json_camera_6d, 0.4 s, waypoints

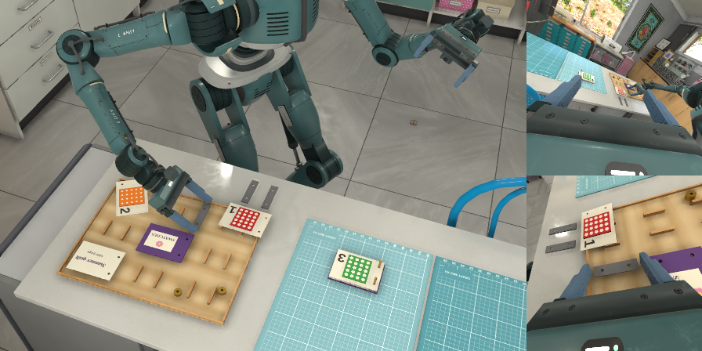R -157 92 1413, 72 61 32, -31 71 -64, 86. L 427 -264 1395, -61 63 -48, -76 -63 14, 110. Base. Camera 1136, 0 -67 -74
{"right": {"position": [-0.157, 0.092, 1.413], "rotation": [0.617, -0.362, -0.699, -0.308, 0.706, -0.638], "gripper": 0.086}, "left": {"position": [0.427, -0.264, 1.395], "rotation": [0.221, -0.452, -0.864, -0.763, -0.632, 0.135], "gripper": 0.110}, "base": [0.000, 0.000, 0.000]}

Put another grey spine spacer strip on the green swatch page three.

{"right": {"position": [-0.157, 0.091, 1.414], "rotation": [0.619, -0.363, -0.696, -0.304, 0.707, -0.639], "gripper": 0.072}, "left": {"position": [0.427, -0.265, 1.394], "rotation": [0.221, -0.452, -0.864, -0.763, -0.632, 0.136], "gripper": 0.110}, "base": [0.000, 0.000, 0.001]}
